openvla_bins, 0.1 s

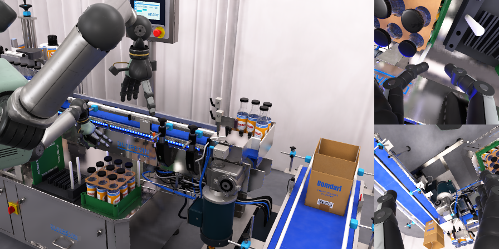R -151 -69 1172, -4 91 41, -59 -35 73, 126, tips 0 -75 145, 23 74 147, 0 74 147, -23 74 147. L -492 112 1888, 14 86 49, -98 5 21, 25, tips 0 22 144, 23 -102 129, 0 -20 146, -23 -101 131. Base. Camera 1146, 4 -91 -40

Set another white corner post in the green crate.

128 128 128 128 128 128 255 128 128 128 128 128 128 128 128 128 128 128 128 115 131 121 127 129 129 50 128 128 128 128 128 128 128 128 128 128 127 127 128 128 128
